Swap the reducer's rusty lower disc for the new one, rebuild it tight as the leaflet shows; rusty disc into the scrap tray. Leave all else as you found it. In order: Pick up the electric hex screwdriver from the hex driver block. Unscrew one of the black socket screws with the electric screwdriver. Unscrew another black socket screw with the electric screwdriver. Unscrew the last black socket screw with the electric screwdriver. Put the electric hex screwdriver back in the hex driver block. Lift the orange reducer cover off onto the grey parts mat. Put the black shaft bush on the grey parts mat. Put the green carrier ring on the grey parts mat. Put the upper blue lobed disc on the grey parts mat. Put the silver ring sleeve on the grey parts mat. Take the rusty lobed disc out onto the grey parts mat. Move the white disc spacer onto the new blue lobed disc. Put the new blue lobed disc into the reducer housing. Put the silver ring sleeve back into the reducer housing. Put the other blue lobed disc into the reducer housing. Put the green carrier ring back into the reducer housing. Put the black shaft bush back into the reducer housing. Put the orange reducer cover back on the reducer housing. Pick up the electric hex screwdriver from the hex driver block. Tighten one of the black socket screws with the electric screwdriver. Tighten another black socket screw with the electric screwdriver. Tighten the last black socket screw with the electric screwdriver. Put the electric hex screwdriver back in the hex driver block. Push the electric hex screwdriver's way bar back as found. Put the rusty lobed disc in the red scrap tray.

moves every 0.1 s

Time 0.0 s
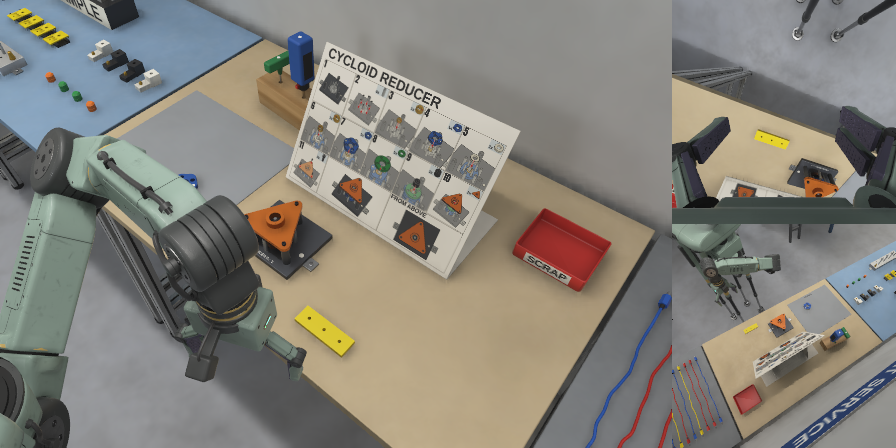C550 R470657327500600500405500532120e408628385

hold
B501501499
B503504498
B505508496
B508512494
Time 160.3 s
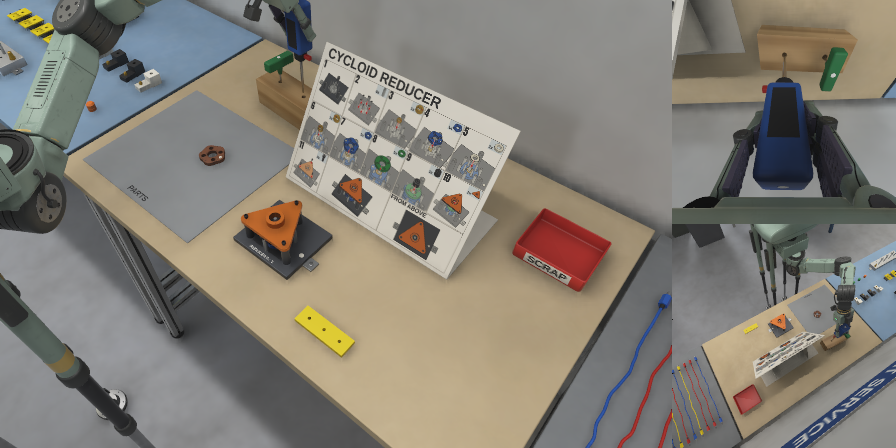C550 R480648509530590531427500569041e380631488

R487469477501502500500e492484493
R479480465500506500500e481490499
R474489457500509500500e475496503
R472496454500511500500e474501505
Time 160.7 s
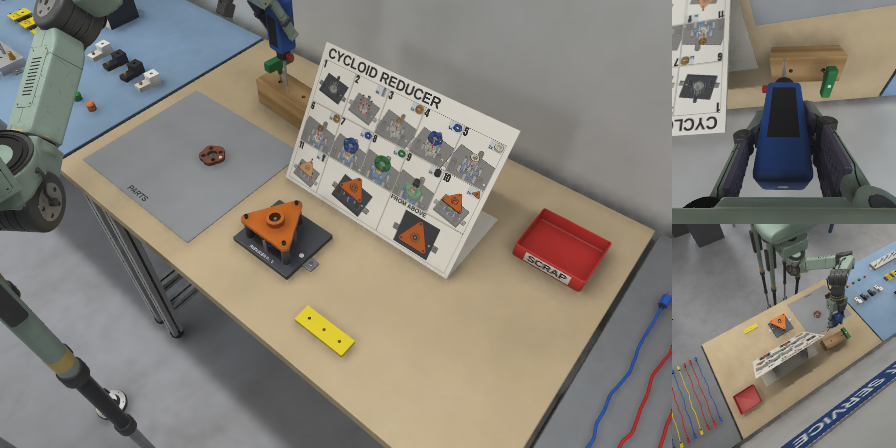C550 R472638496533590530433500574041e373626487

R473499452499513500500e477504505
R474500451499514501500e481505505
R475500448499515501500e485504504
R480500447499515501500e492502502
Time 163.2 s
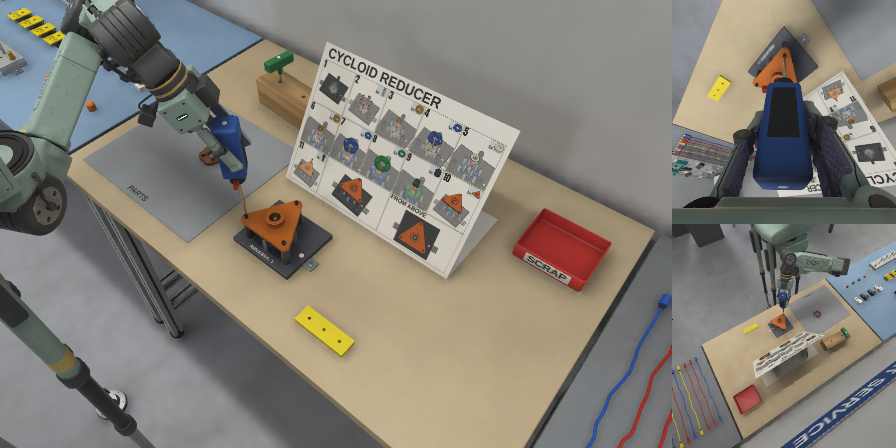C550 R456649416544590502495500600041e384628485

R499502500
R500504500500501500500
R500503500500505500500
R500502499500509500500
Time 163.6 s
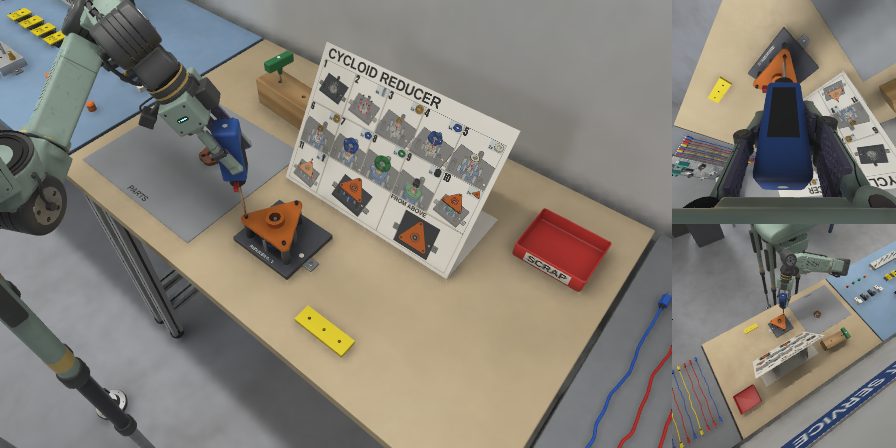C550 R456650416544590501498500600041e384630486

R501502500500511500500
R501504500500511500500
R501504500500507500500
R501503500500503500500
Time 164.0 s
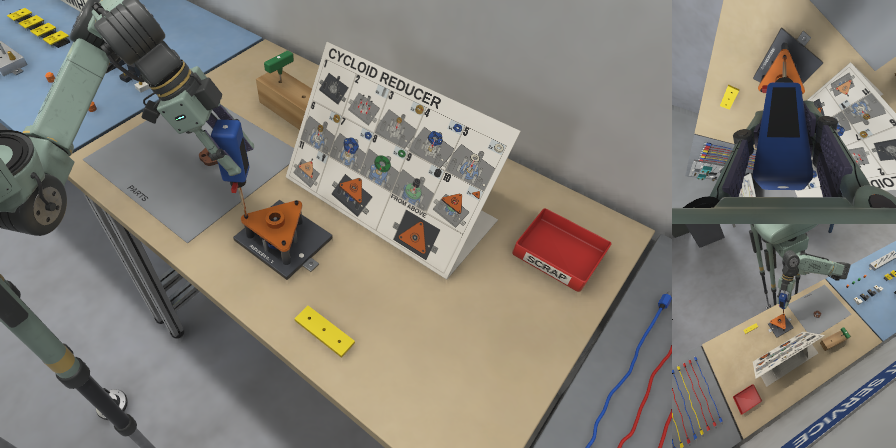C550 R456651416544590495511500599041e386635488

hold
hold
hold
hold
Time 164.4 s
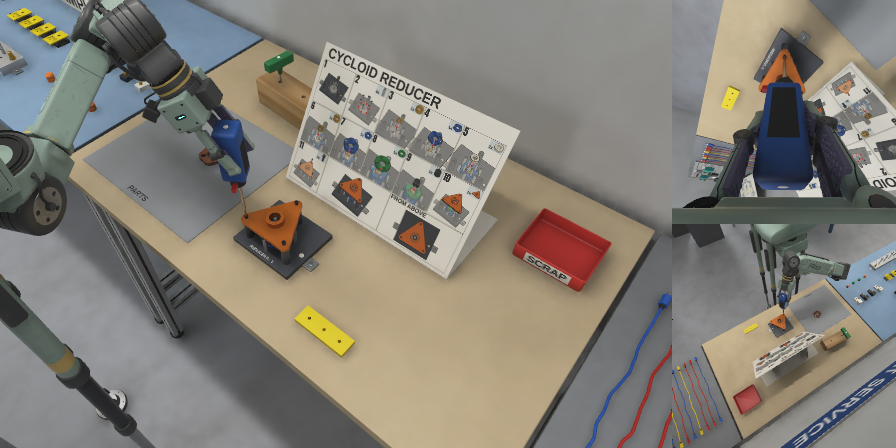C550 R456651416543590494512500599041e386635488

R500504500
R501505500
hold
hold
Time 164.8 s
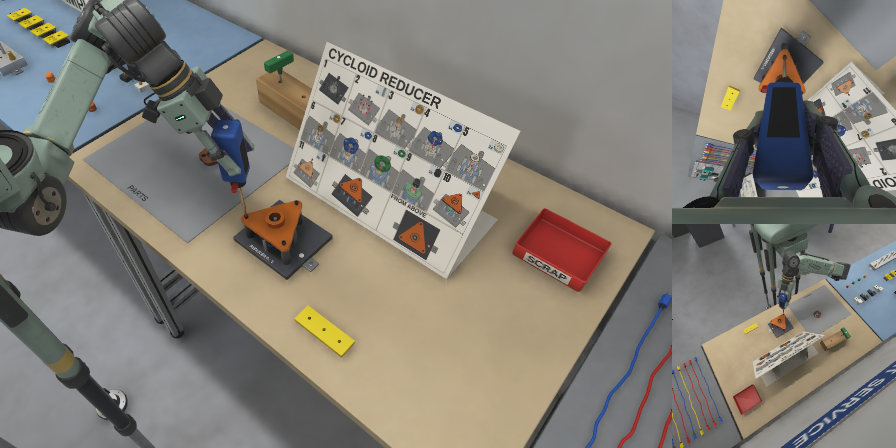C550 R456651416543590495512500599041e386635488

R501506500
hold
hold
hold
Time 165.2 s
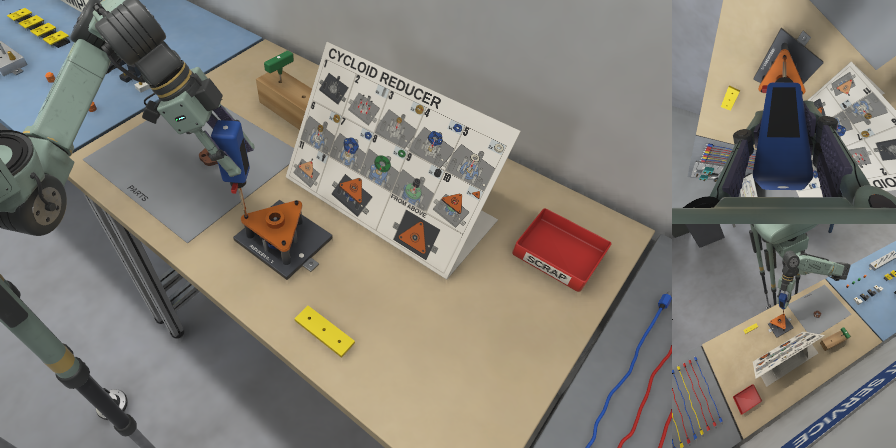C550 R456651416543590495512500599041e386635488

hold
hold
hold
R501506500
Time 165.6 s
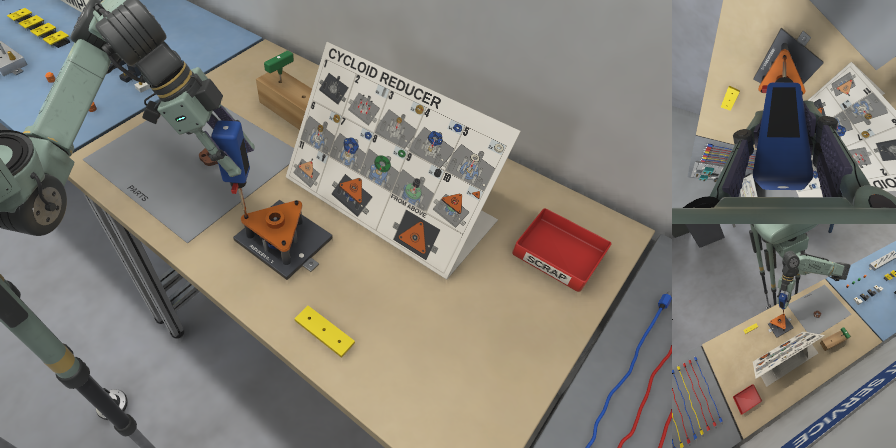C550 R456651416543590495512500599041e386635488

hold
hold
hold
hold
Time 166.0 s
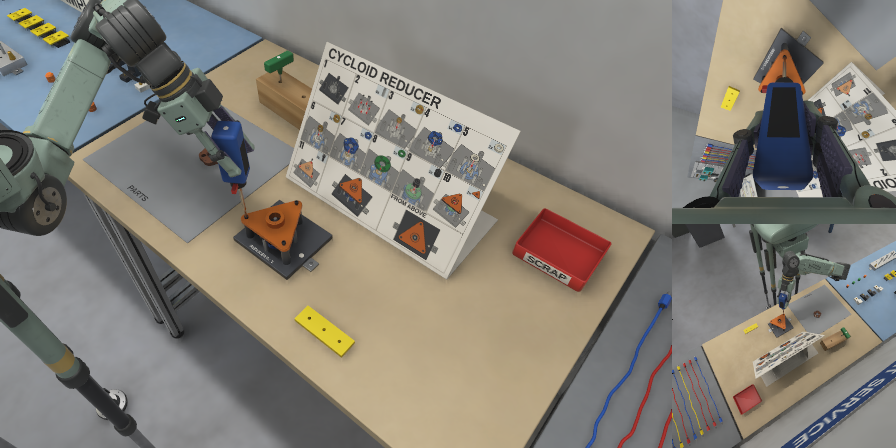C550 R456651416543590495512500599041e386635488

hold
hold
hold
hold
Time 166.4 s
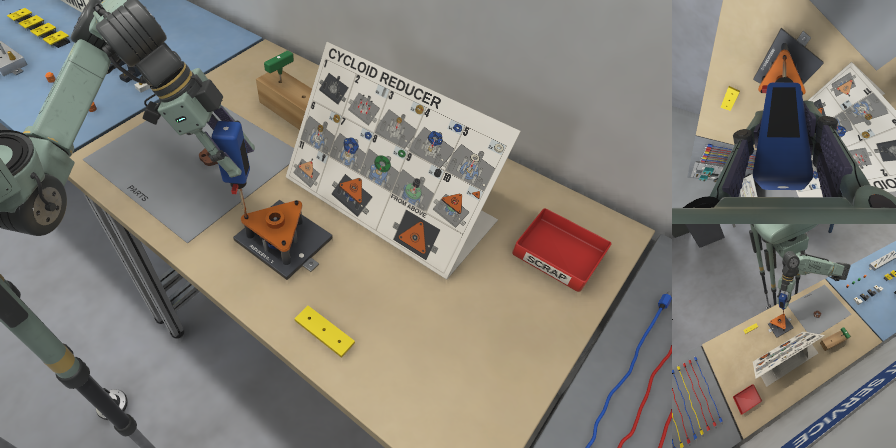C550 R456651416543590495512500599041e386635488

R501505500
hold
hold
hold
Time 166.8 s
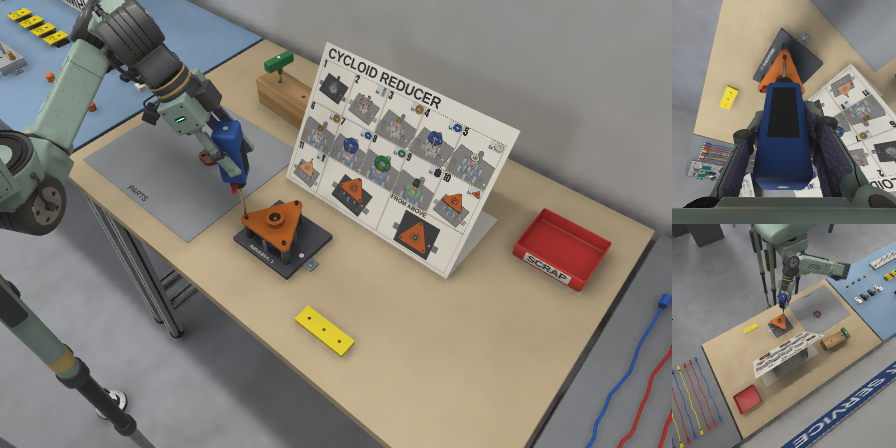C550 R456651416544590495510500599041e385635488

hold
hold
hold
R501504499501498501500
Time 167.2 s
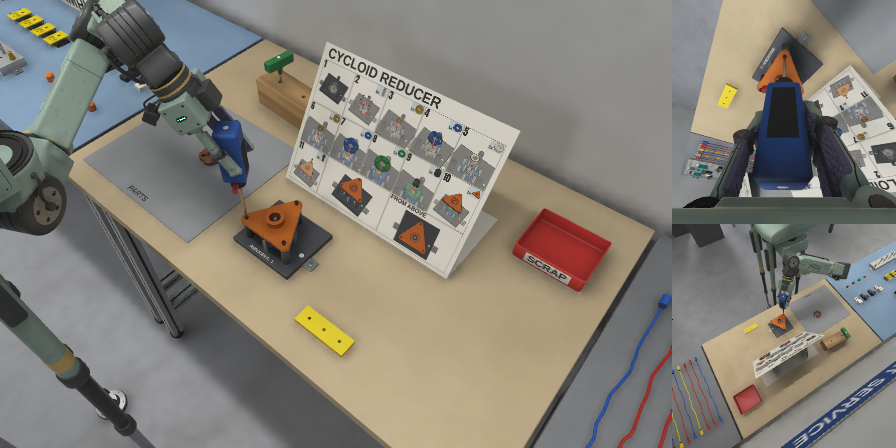C550 R456651416544590496508501600041e385635488

R500502499501492501500
R500500499501488500500
R500498500500488500500
R500489500500492500500
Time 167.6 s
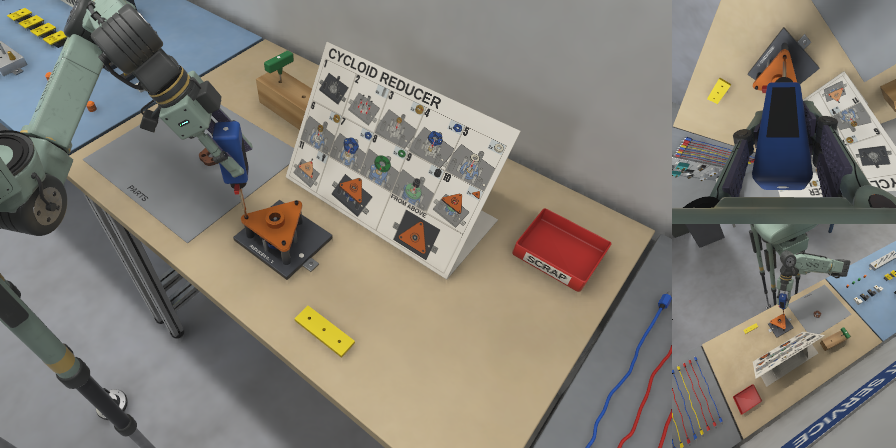C550 R456651416544590502494500600041e385630486

R501480499
R506479493e505484490
R515484487e514486487
R525491479500501500500e534496483
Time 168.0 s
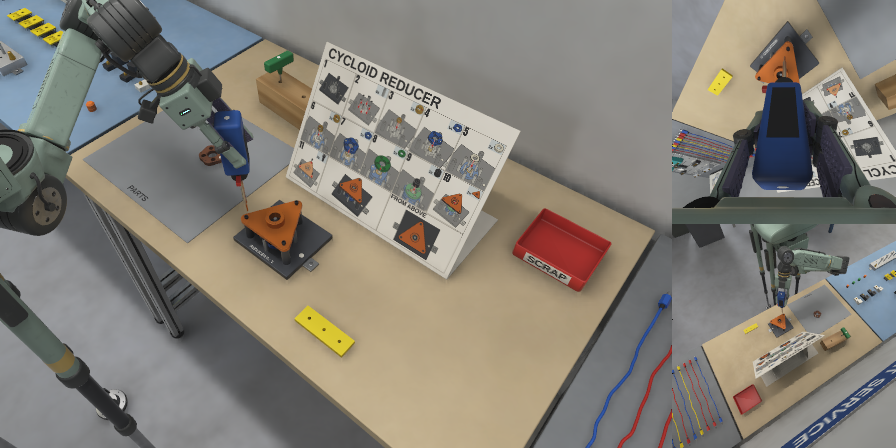C550 R459644413544590504491500600041e388624481

R532496472500502500500e542500480
R534503470500502500500e541502478
R531507472500502499500e539509481
R521511482e528513489
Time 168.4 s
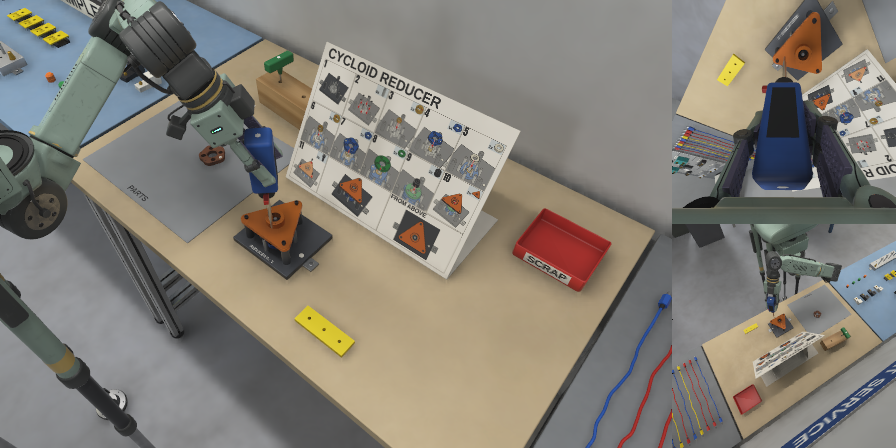C550 R471644403543590503494500600041e405625473

R511512491e514510497
R503508497e503504501
hold
hold
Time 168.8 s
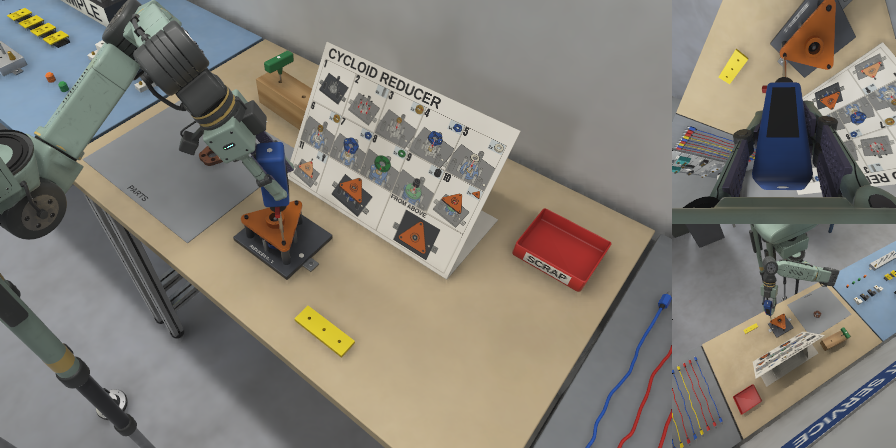C550 R475648399544590502494500600041e409628472

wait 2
R500500500
R500502500
R500504500
R499504500500501500500
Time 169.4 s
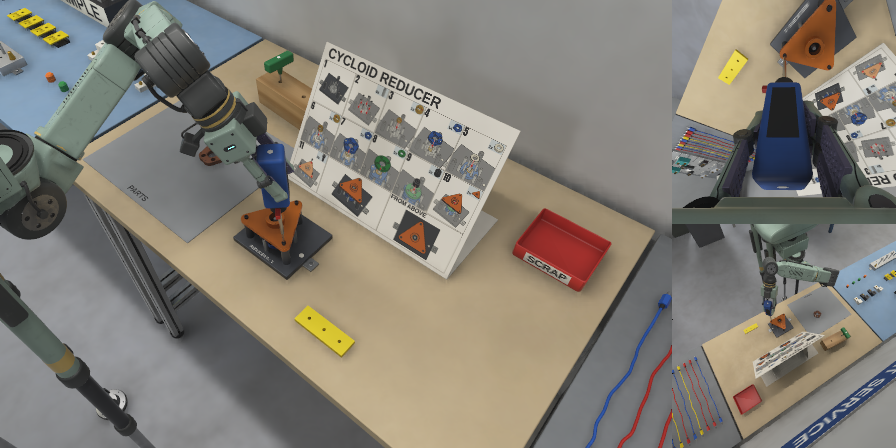C550 R475649399544590502494500600041e409628472

R499503500500506500500
R499502500499511500500
R500503501499513500500
R501504500499512500500
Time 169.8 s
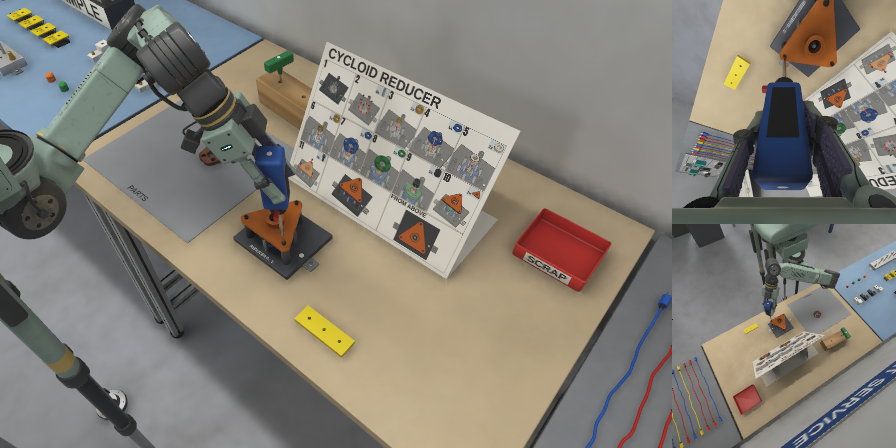C550 R475650399544590497505500600041e409632474

R501504500500507500500
R501503499500503500500
hold
R501503500
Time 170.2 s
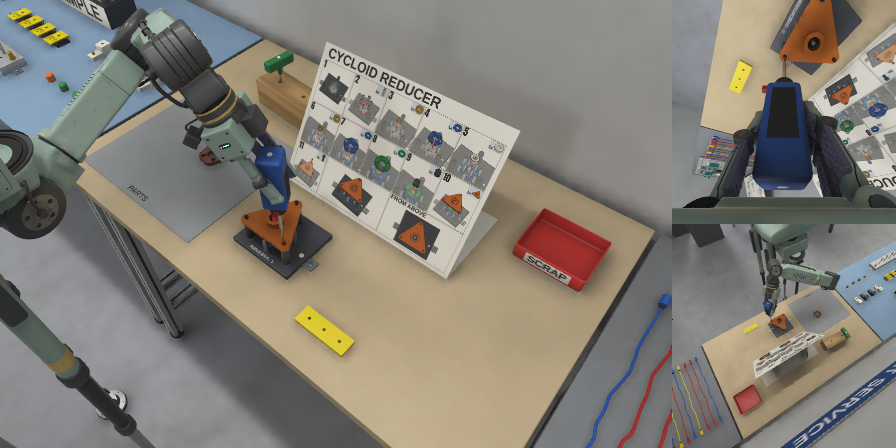C550 R475651399544590493514500599041e409634475

hold
hold
R501504500
R501505500
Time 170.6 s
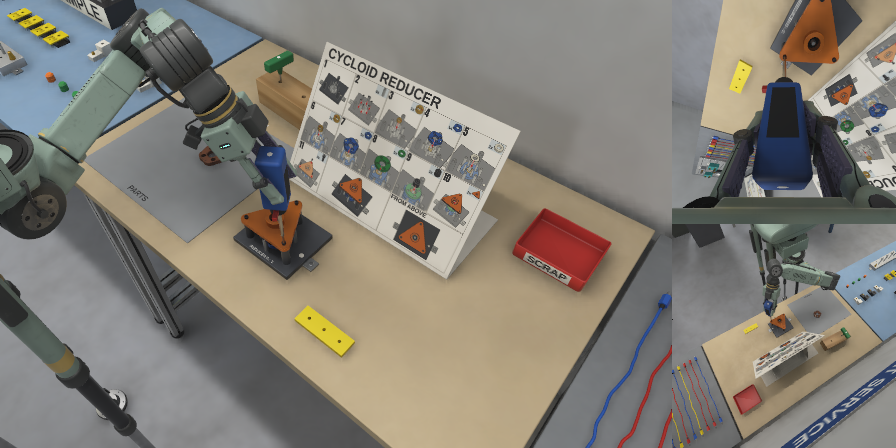C550 R475651399544590493514501599041e409635475

R501506500
hold
hold
hold
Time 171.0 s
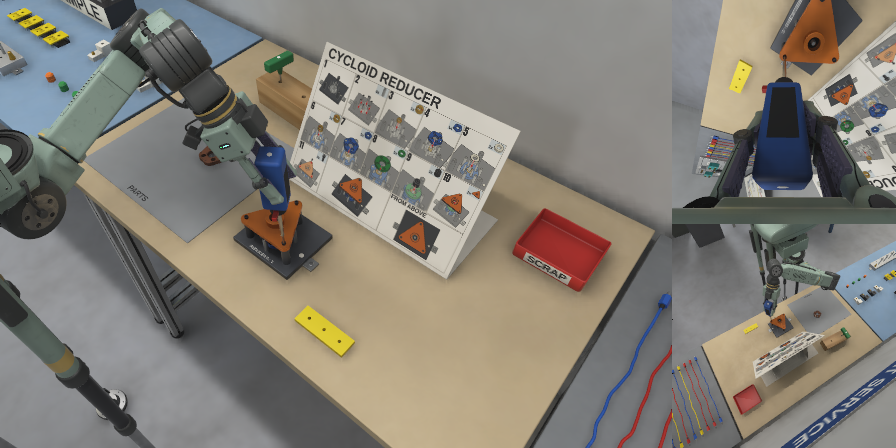C550 R475651399544590493514501599041e409635475

hold
hold
hold
R502506500
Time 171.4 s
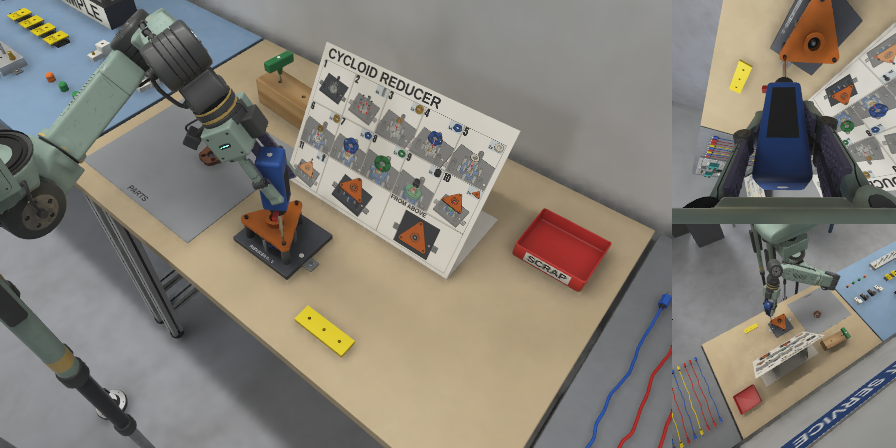C550 R475651399544590493514501599041e409635475

hold
R501506500
hold
hold
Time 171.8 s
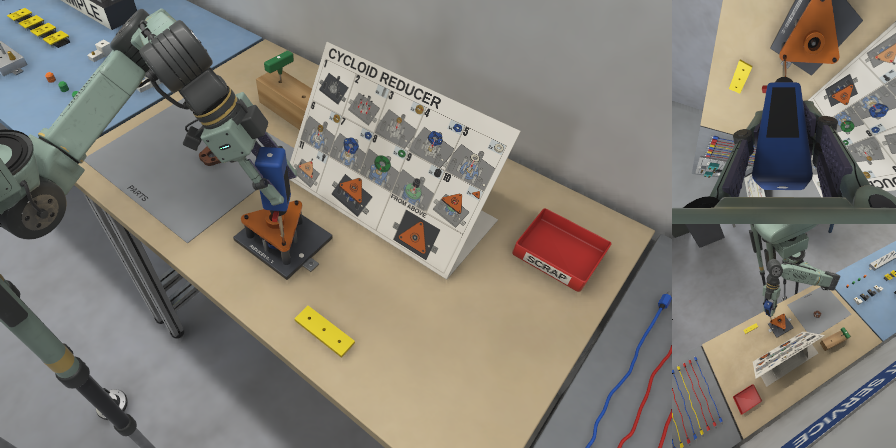C550 R475651399544589493514501599041e409635475

hold
hold
hold
hold
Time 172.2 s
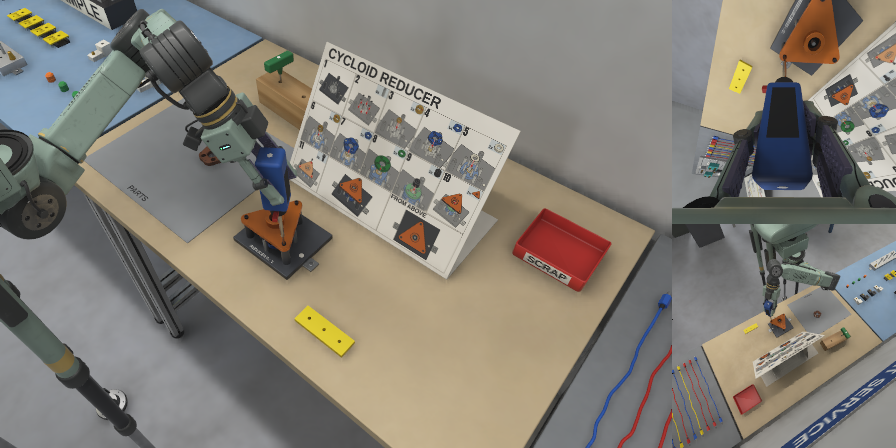C550 R475651399544589493514501599041e409635476

hold
hold
R501505500
hold
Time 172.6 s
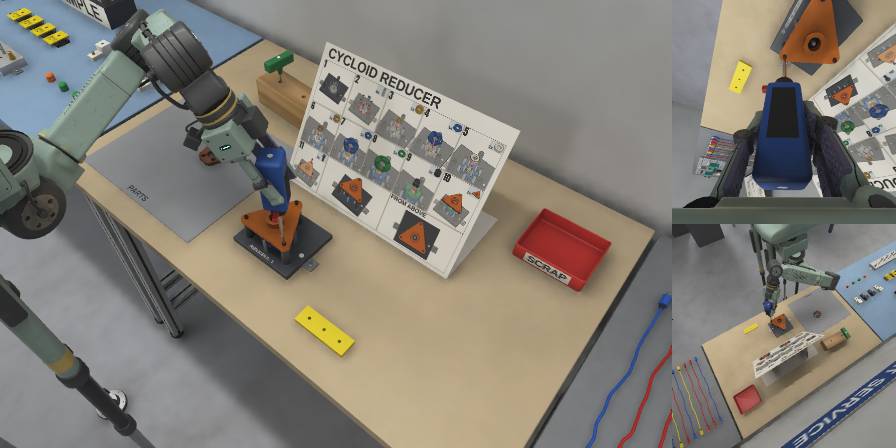C550 R475651399544590493514501599041e409635476

R501505500
hold
R501506500
hold
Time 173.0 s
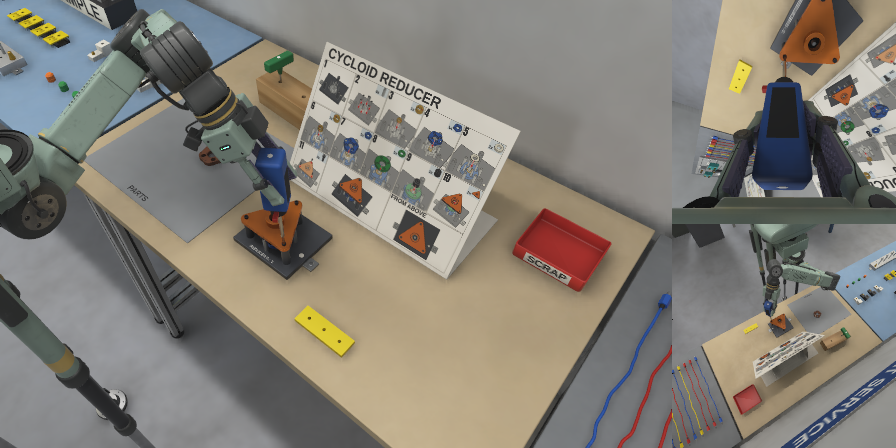C550 R475651399544589493513501599041e409635476

hold
hold
hold
hold
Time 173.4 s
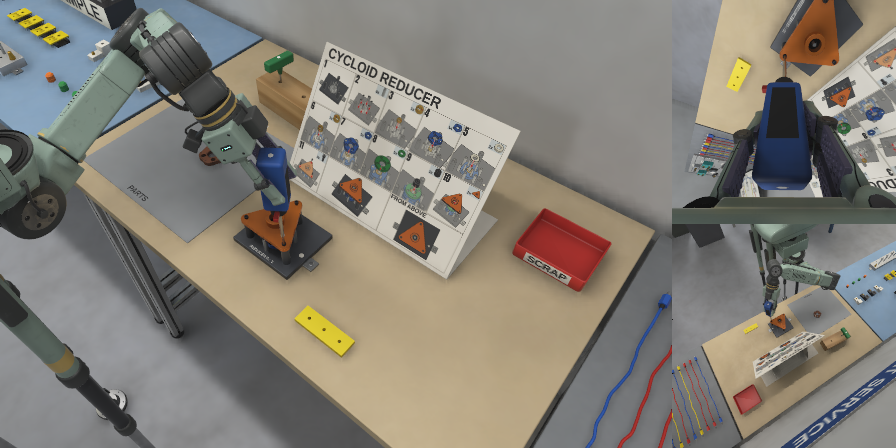C550 R475651400545589495509501600041e409634475

hold
R500504499501498501500
R500502500501492501500
R500500500500490501500e498488494
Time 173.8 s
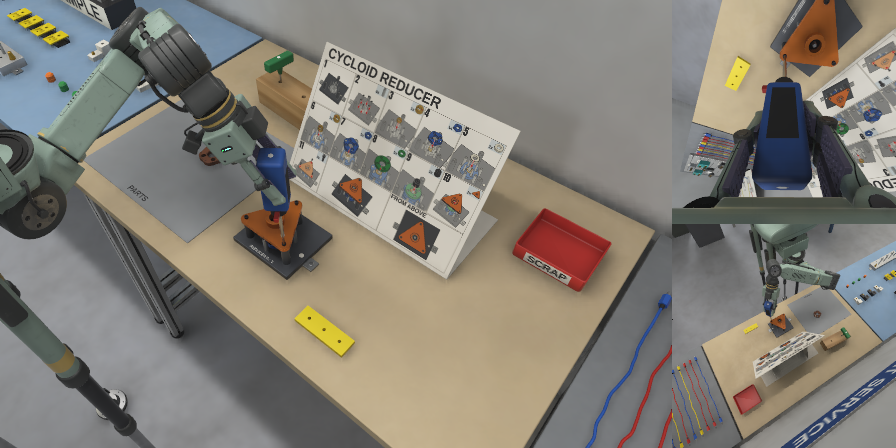C550 R475651400545589496507501600041e409633475

R499498500500491501500
R499489500
R499480501
R501478509
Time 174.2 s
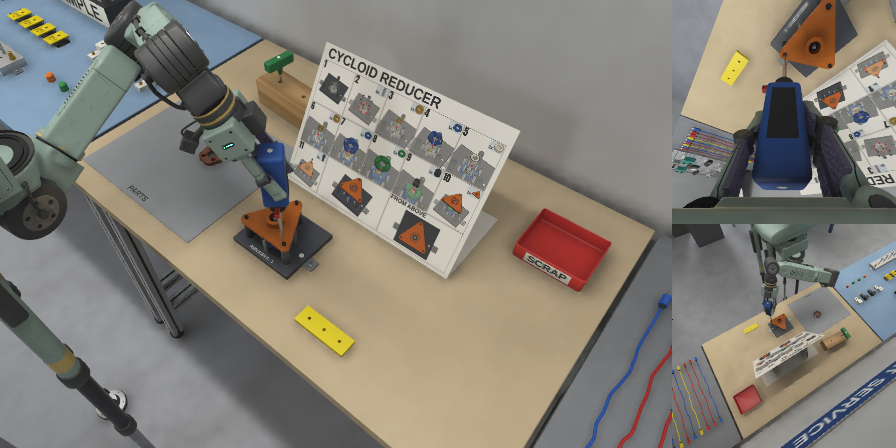C550 R475647400544590500497501600041e409629472

R504484520
R507491533
R508497542500499500500
R508503545e483513519
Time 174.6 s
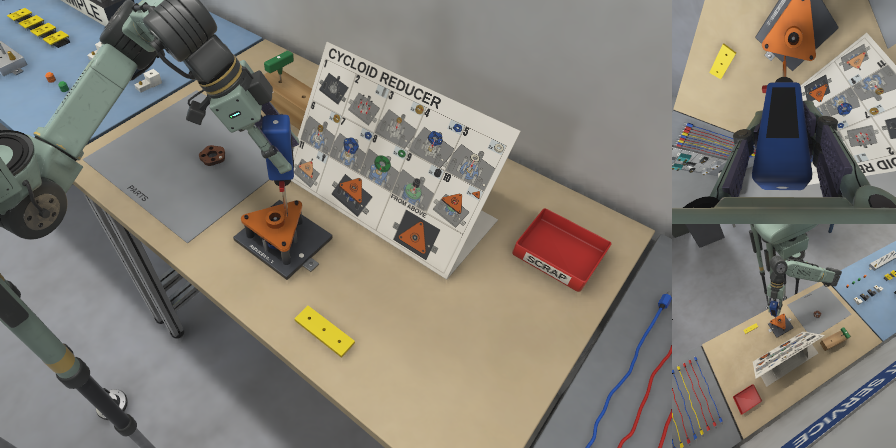C550 R477643409544590500497501600041e405631477

R507507540e484513517
R505511528e488512513
R503512514
R501508504
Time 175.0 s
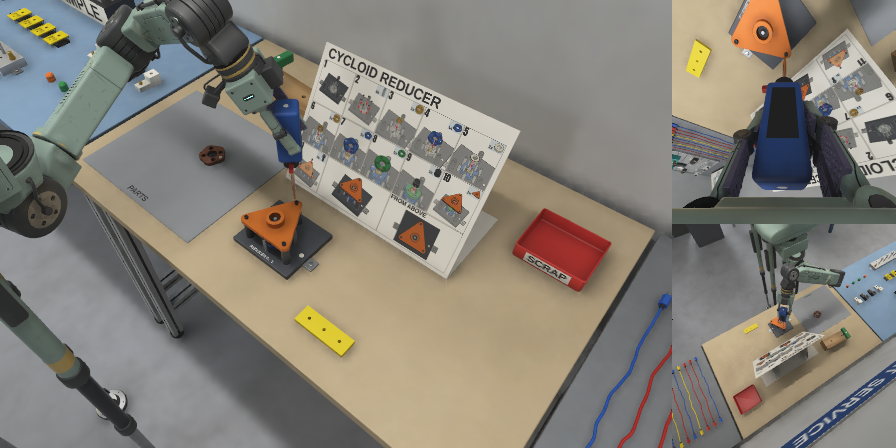C550 R480648424544590500497501600041e400637482

hold
R499499500
hold
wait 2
R501500500
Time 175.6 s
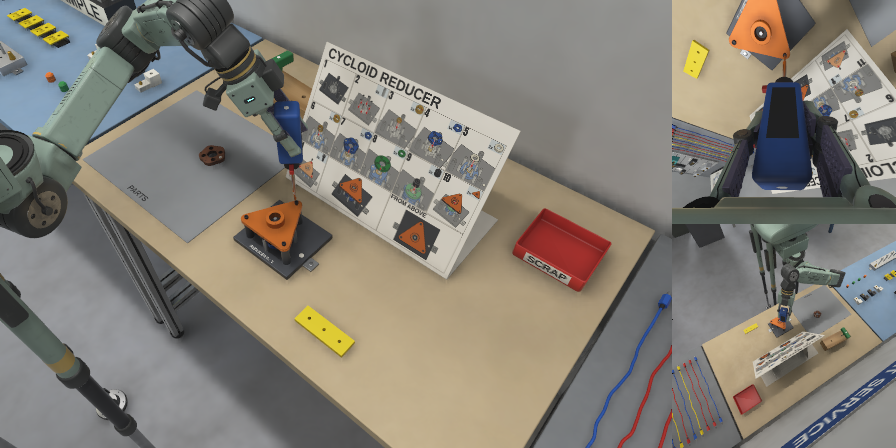C550 R480648424544590501497501600041e400637483

hold
R501501500
R500501500
R500503500
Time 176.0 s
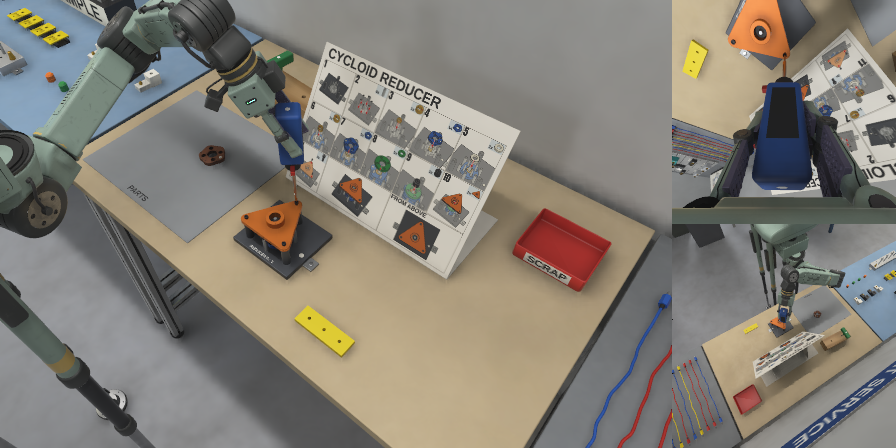C550 R480649424544590501497501600041e400637483

R500504500
R499503499500504499500
R498502499501509498500
R498502499500512498500
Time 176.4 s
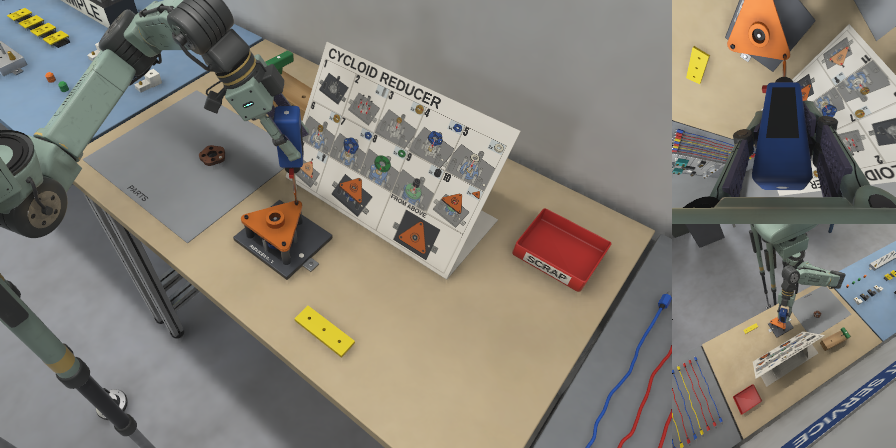C550 R480650424545589498505500600041e400639484

R500503500500512499500
hold
R501503500500503500500
hold
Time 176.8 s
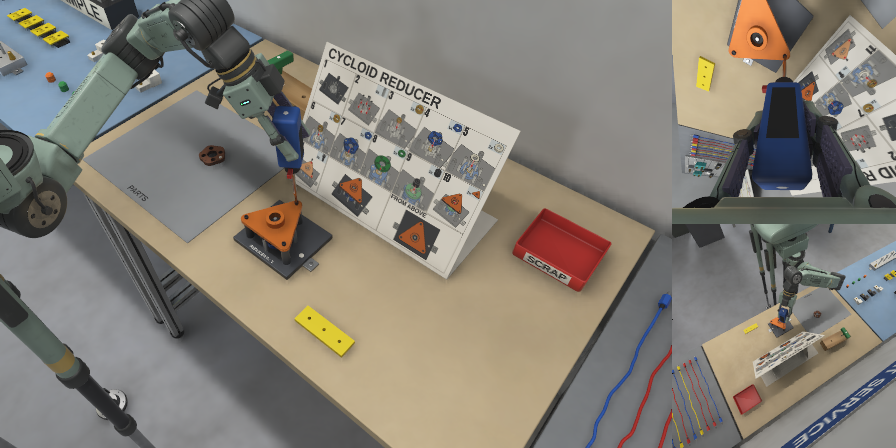C550 R479651424545589494514500599041e400642485

hold
hold
hold
R501504500
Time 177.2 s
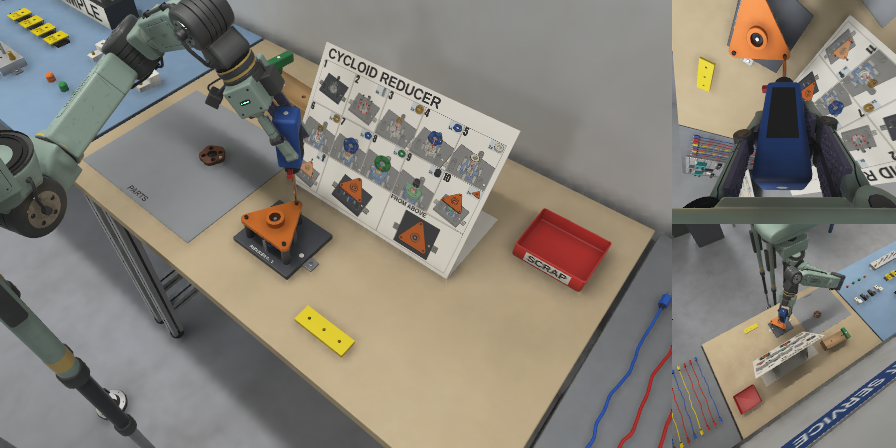C550 R479651424545589493514500599041e400643485

R501505500
R501506500
hold
hold
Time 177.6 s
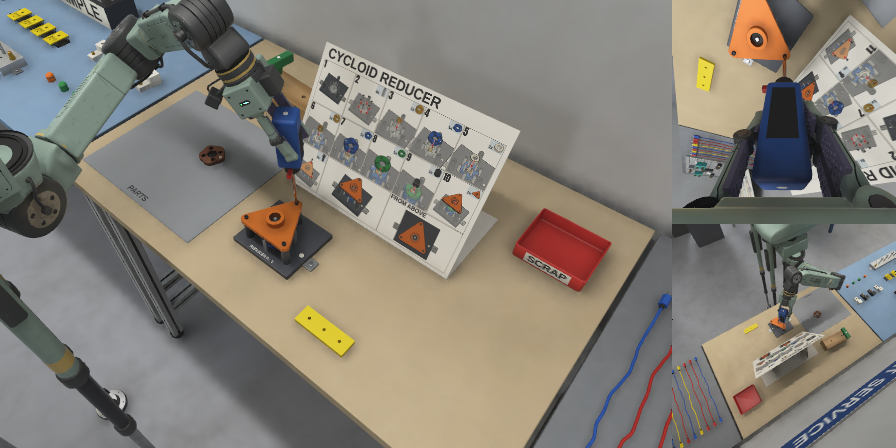C550 R479651424545589494514500599041e400643485

R502506501
hold
hold
R501506500
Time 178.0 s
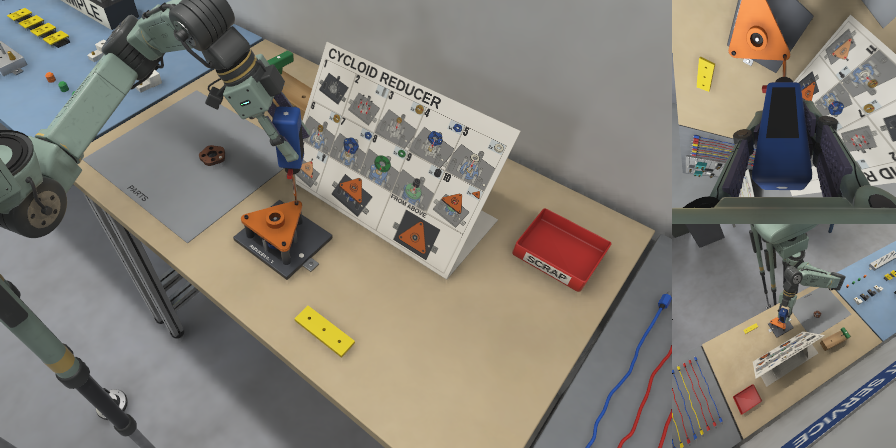C550 R479651424545589493514500599041e400643485

hold
hold
hold
hold
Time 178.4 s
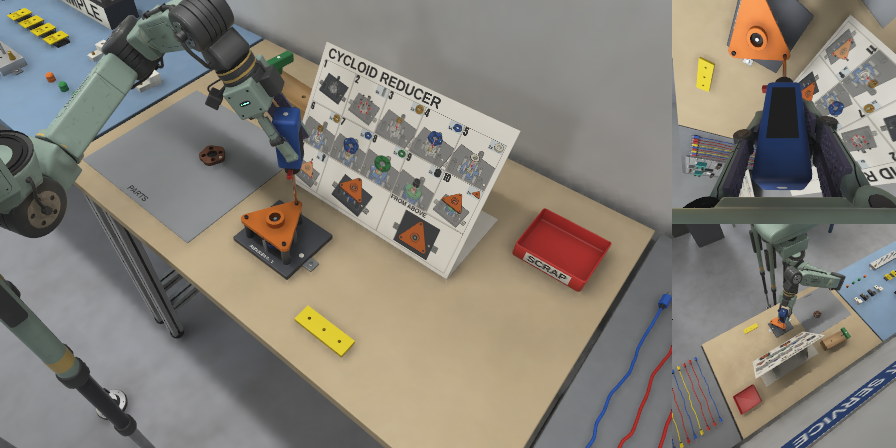C550 R479651424545589494514500599041e400643485

hold
hold
hold
hold
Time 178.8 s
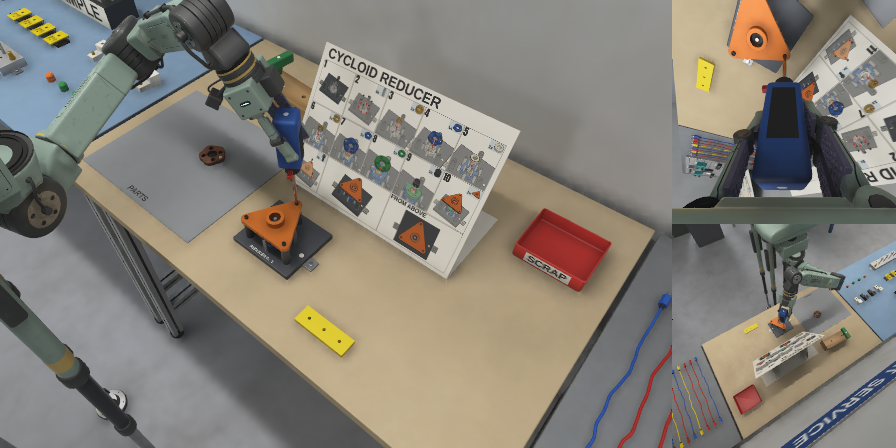C550 R479651424545589493514500599041e400643485

hold
R501506501
hold
hold
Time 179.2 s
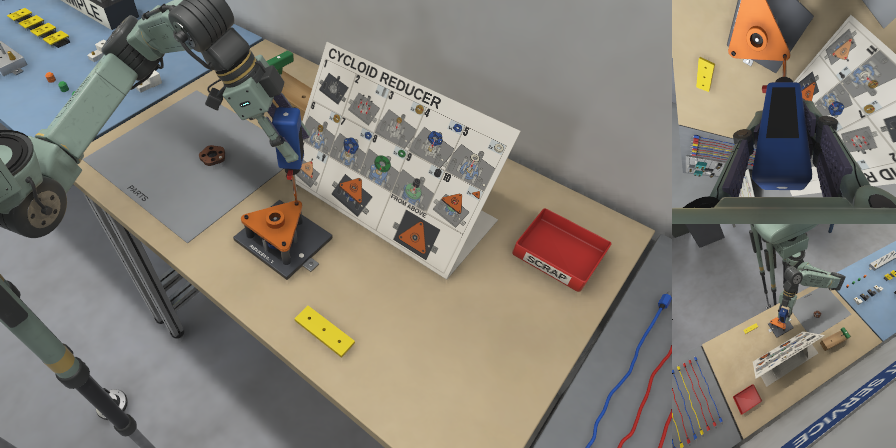C550 R479651424545589493514500599041e400643485

hold
hold
R501506500
hold
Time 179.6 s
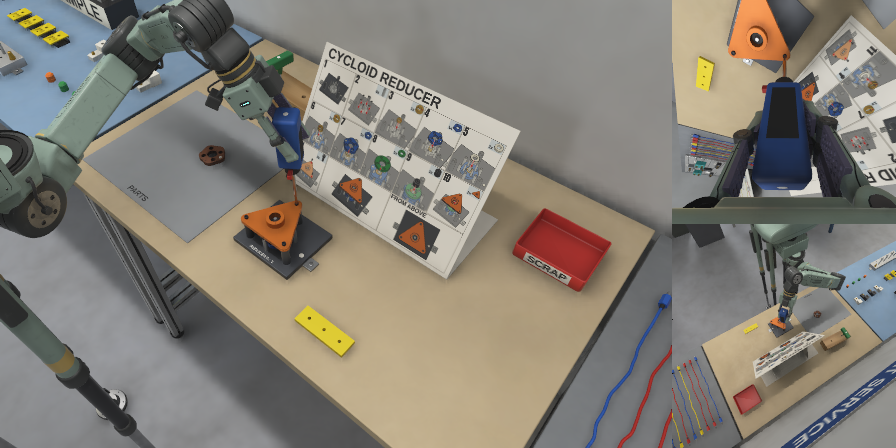C550 R479651424545589493513501599041e399643485

hold
hold
hold
hold
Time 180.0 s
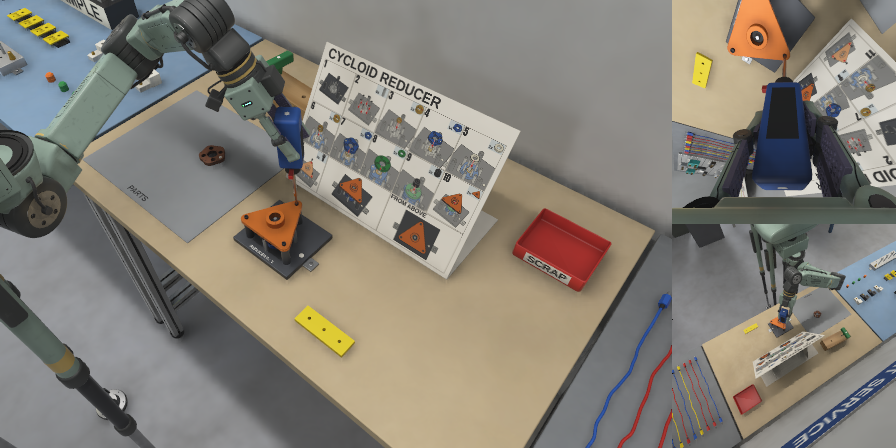C550 R480651424545589495509501600041e399643485

hold
hold
R500504499501498500500
R500502499501491500500
R499500499501487500500e498486496
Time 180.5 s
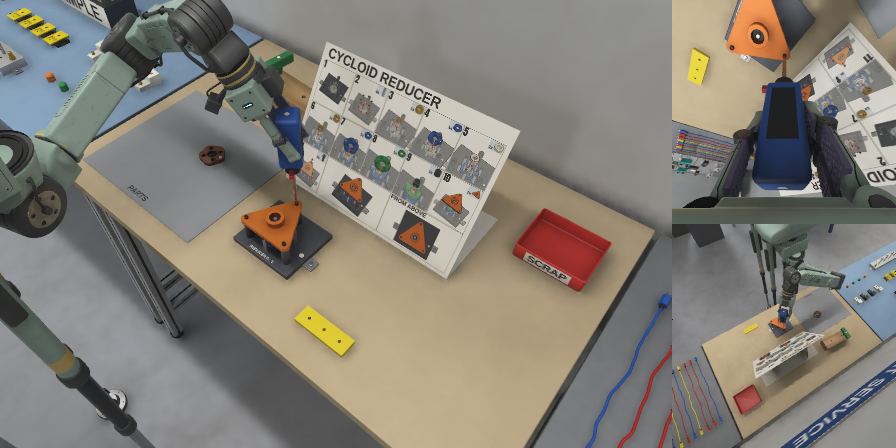C550 R480651424545589497504501600041e400641484

R499498500500488500500
R499489500
R499479502
R493476512500498500500
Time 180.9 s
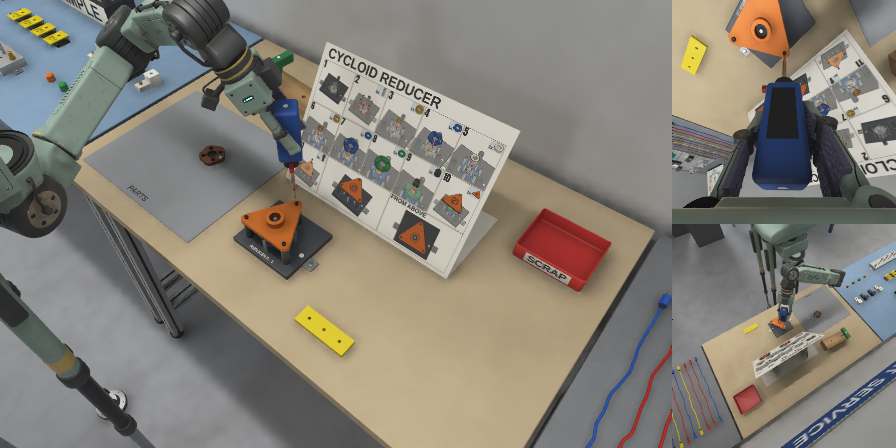C550 R479646425545589502494501600041e399636483

R487480525500497500500
R480488539500494500500e471500514
R475493548500490500500
R471497552500486500500e458504517
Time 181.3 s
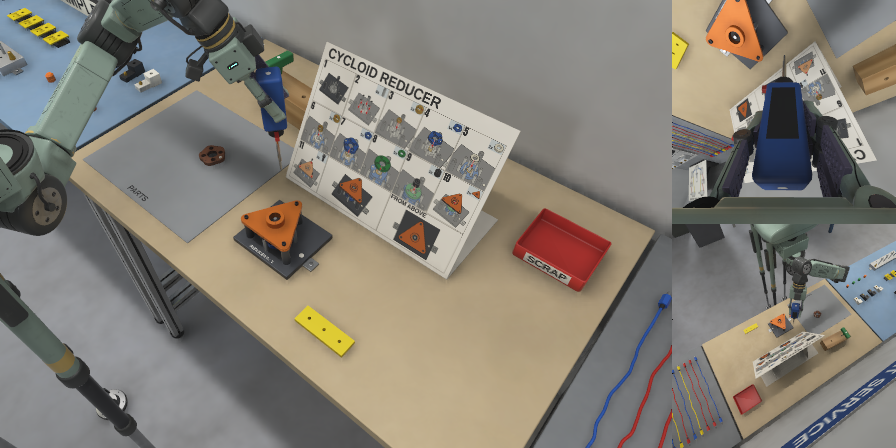C550 R472642439545589506485501599041e389636487

R472499552500485500500e451495512
R476500552501485501500e453493508
R481499554501484501500e463498506
R490499555500484500500e477502504
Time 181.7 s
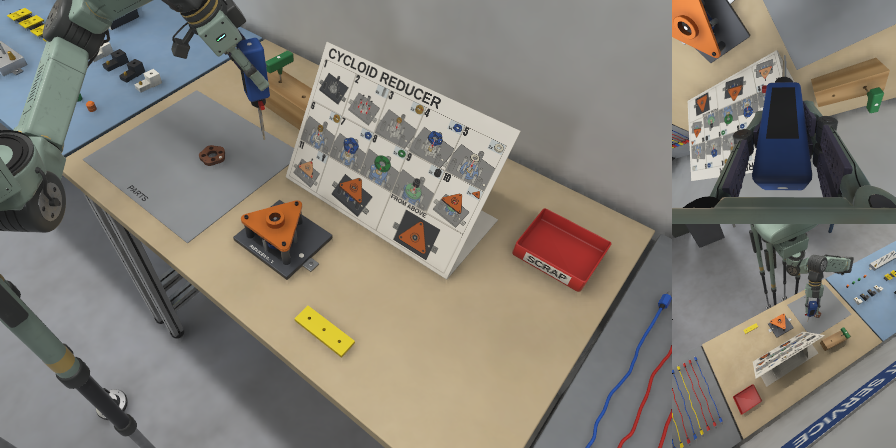C550 R461642464542589517461501592041e371636492

R500500557500484500500e486501502
R512499556500484500500e500497499
R521499554501484500500e509494497
R527499551501484500500e517493495
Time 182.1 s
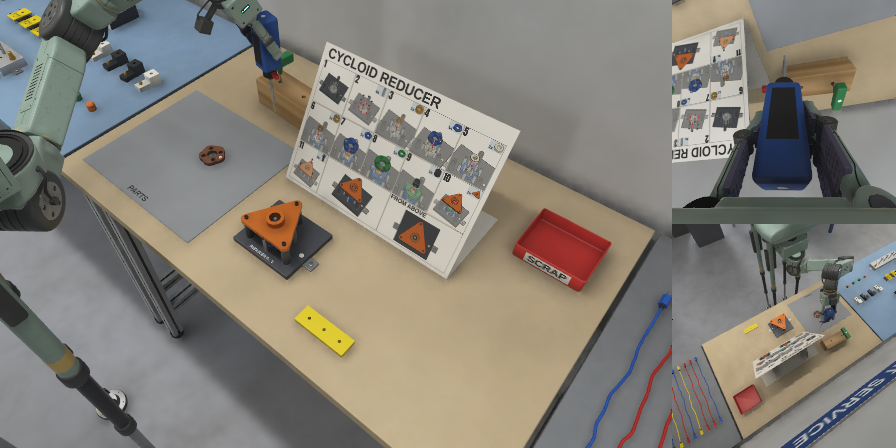C550 R467642487537590525442501581041e369635492

R528500549501485499500e522494494
R530504549501487499500e524498494
R528510545501490499500e523502496
R520515532501494499500e515506499
